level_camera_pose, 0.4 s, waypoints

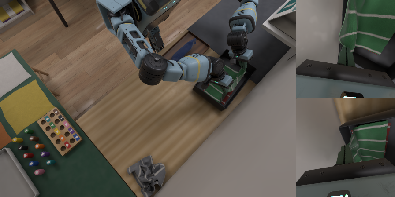R 413 861 344, 55 78 -30, -51 60 61, 2. L 549 876 498, 54 79 -31, -52 59 62, 2. Base. Camera 1004, 0 94 33, 100 0 0
R603715336555578470449560561002 L637719374554579469448559562002 B500500500

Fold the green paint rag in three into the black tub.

R599718340553579470446559560000 L634722378552580469446558561001
